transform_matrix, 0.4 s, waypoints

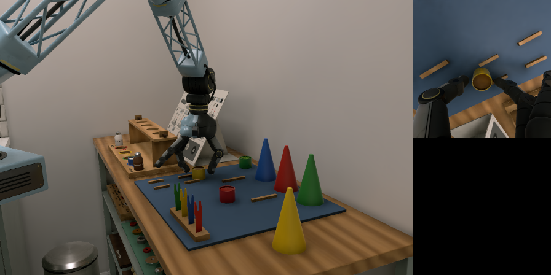R 665 -159 48, -2 4 -100, -48 88 5, 56, tips 0 -41 176, 30 125 157, 0 38 178, -30 124 157. Base. Camera -261 -901 411, 78 59 -22, 60 -80 -4
matrix: -0.876 -0.481 -0.023 0.665 -0.482 0.875 0.041 -0.159 0.001 0.047 -0.999 0.048; gripper: 0.056; thumb: 0.000 -0.041 0.176; index: 0.030 0.125 0.157; middle: 0.000 0.038 0.178; ring: -0.030 0.124 0.157
base: 0.000 0.000 0.000

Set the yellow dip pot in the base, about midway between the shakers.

matrix: -0.876 -0.482 -0.022 0.664 -0.482 0.875 0.040 -0.158 0.000 0.046 -0.999 0.046; gripper: 0.052; thumb: 0.000 -0.037 0.176; middle: 0.000 0.036 0.179; ring: -0.030 0.125 0.157
